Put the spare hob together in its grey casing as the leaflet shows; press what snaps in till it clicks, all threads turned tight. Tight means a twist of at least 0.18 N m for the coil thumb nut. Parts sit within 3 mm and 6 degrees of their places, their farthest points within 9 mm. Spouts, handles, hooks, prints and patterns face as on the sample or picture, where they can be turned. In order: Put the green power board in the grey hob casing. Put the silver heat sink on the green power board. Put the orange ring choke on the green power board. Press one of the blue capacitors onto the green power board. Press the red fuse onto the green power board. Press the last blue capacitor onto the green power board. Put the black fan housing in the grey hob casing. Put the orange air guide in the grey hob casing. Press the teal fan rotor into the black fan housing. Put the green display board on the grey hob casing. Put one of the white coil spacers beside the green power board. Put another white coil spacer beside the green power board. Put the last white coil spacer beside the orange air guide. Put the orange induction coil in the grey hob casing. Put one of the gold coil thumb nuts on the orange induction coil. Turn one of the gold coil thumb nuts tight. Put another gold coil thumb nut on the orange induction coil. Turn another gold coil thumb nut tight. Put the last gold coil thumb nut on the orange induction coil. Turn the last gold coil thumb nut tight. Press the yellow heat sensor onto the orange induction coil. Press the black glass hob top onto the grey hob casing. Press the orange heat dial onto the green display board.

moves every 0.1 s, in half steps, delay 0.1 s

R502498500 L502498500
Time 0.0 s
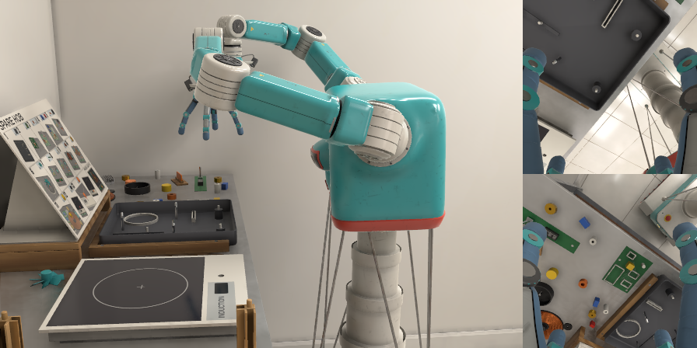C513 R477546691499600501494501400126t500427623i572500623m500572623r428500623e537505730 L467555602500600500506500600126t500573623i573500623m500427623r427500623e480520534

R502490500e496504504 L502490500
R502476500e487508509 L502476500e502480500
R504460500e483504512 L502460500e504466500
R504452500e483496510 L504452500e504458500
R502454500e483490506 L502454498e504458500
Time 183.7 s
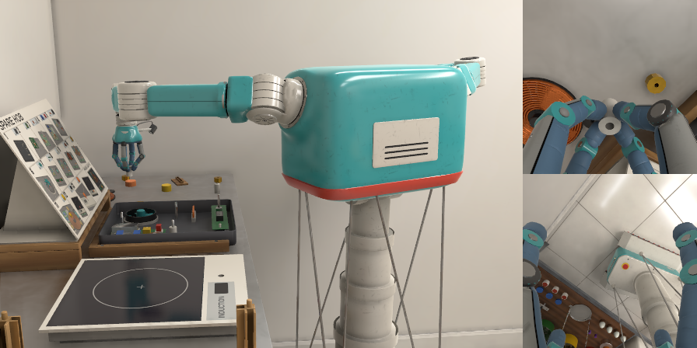C513 R593590726499600500509500400126t500427623i572500623m500572623r428500623e665528714 L400593664499600500600501496012t500513622i513500623m500487622r488500623e425537599

L512496419501466497500
L513496421501466497500
L512498419500466500500
L512498419500466500500
L512496419500464500500
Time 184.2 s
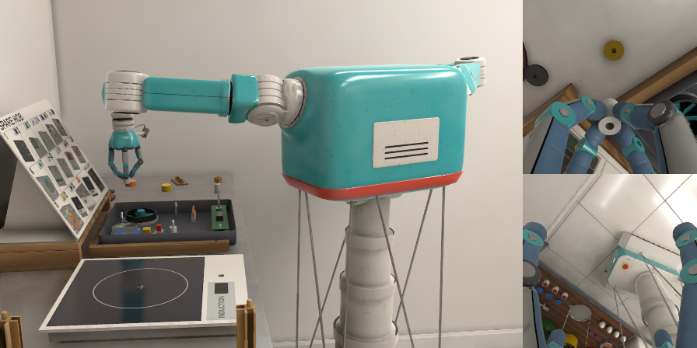C513 R593590726499600500509500400126t500427623i572500623m500572623r428500623e665528714 L403593643499600500596501528012t500513622i513500623m500487622r488500623e424530576

L512496419499464498500
L510498420499466498500
L510498420500466500500
L512498419500466500500
L513498416499468498500
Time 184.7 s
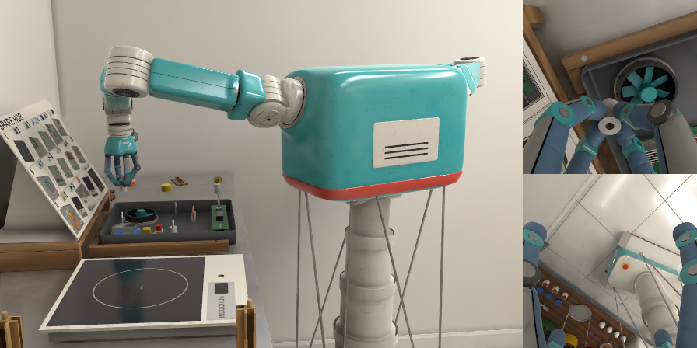C513 R593590726499600500509500400126t500427623i572500623m500572623r428500623e665528714 L406593621500600500582500558012t500513622i513500623m500487622r488500623e430517559

L511498412499468498500
L511498417500470500500
L513502425500476500500
L510510446500486500500
L503516470
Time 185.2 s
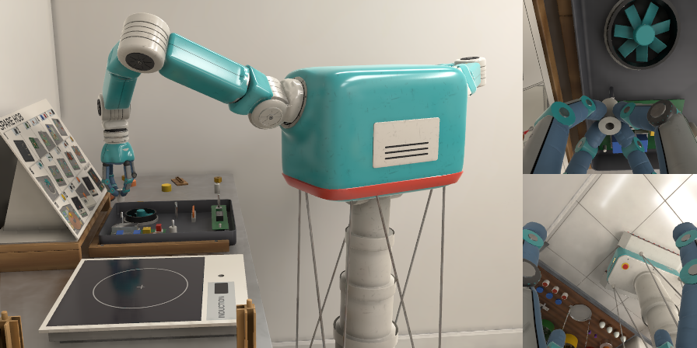C513 R593590726499600500509500400126t500427623i572500623m500572623r428500623e665528714 L409594600500600500564500577012t500513622i513500623m500487622r488500623e440502549

L500510487
hold
L502498499
hold
hold
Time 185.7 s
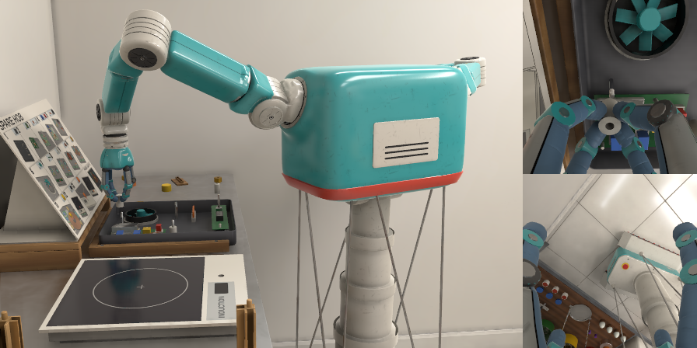C513 R593590726499600500509500400126t500427623i572500623m500572623r428500623e665528714 L409596597500600500564500577012t500513622i513500623m500487622r488500623e441501548

hold
L500498500
Lm501517490
Lm501517490
L500498500m501517490
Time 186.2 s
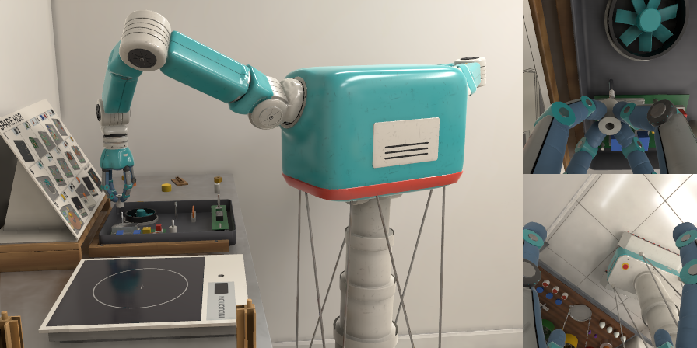C513 R593590726499600500509500400126t500427623i572500623m500572623r428500623e665528714 L409596598500600500564500577012t500513622i513500623m500487622r488500623e441501548

Lm501517490
Lm501517490
L502504499m501517490
L504516503m501517490
L504522503499500503500m501517490
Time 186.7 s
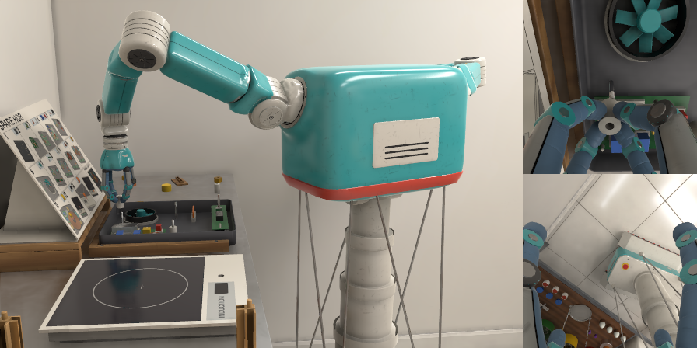C513 R593590726499600500509500400126t500427623i572500623m500572623r428500623e665528714 L409597598500600500564500577012t500513622i513500623m500487622r488500623e441501548

L503518501m501517490
L503510501m501517490
L502504499m501517490
L499500498m501517490
Lm502517490
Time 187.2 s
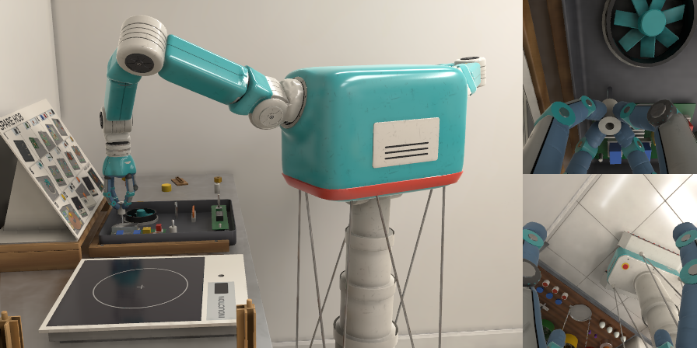C513 R593590726499600500509500400126t500427623i572500623m500572623r428500623e665528714 L410601598499600500564501577012t500513622i513500622m500487622r488500623e439503549

Lm502517490
L500504500m502517490
L500516500m502517490
L500526500m502517491
L500528500m502517491
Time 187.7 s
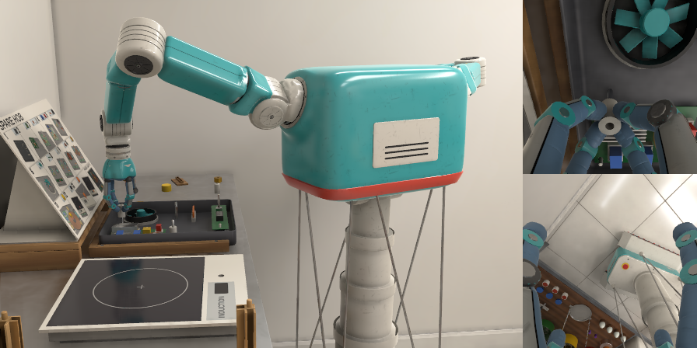C513 R593590726499600500509500400126t500427623i572500623m500572623r428500623e665528714 L410603598499600499564501577012t500513622i513500622m500487622r488500623e438504550

L500528500m502517490
L500528500m502518490
L500524500m502517490
L500518500m502517490
L500510500m502517490
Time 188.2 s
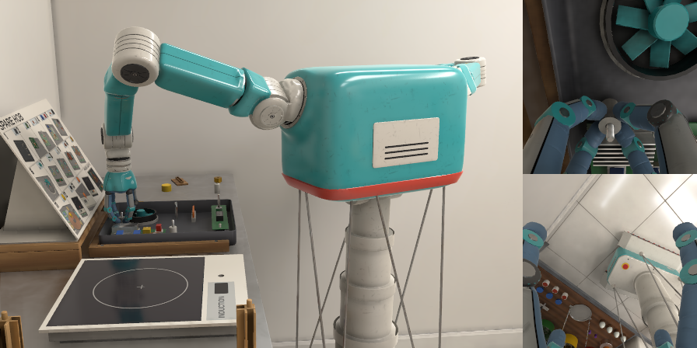C513 R593590726499600500509500400126t500427623i572500623m500572623r428500623e665528714 L409611598499600499564501577012t500513622i513500622m500487622r488500623e435509551

Lm502518490
Lm502517490
Lm502517490
Lm502517490
Lt500494497i490500495m501509496r510500495
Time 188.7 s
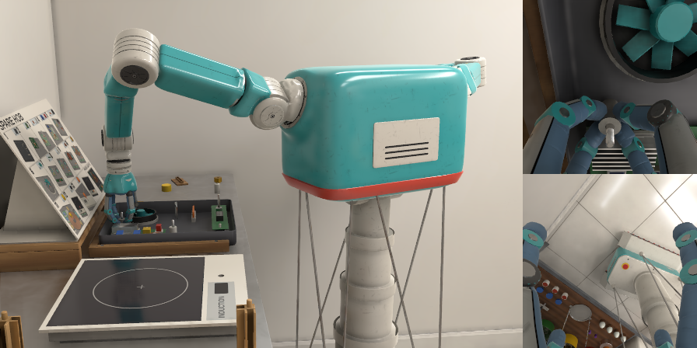C513 R593590726499600500509500400126t500427623i572500623m500572623r428500623e665528714 L409612598499600500564501577012t500513622i513500622m500487622r488500623e435510551

Lt500501500i499500500m500501500r501500500
Lt500502500i501500500m500499500r499500500
Lt500503500i503500500m500498500r498500500
Lt500503500i504500500m500497500r497500500
Lt500505500i506500500m500494500r494500500
